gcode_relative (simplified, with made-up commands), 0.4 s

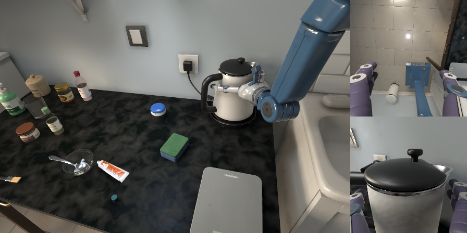R 480 -707 167, 50 -85 -17, -86 -51 6, 126, tips 0 -92 135, 12 86 139, -12 86 140. L 660 225 461, 0 0 -100, 0 -100 0, 126, tips 0 75 145, 12 -74 147, -12 -74 147. Camera 475 -30 570, 27 -71 -65, -95 -28 -9

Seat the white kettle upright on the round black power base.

T1 G91 G1 X-12.3 Y21.7 Z0.6
T1 M100 (thumb) 0.0 2.9 1.8
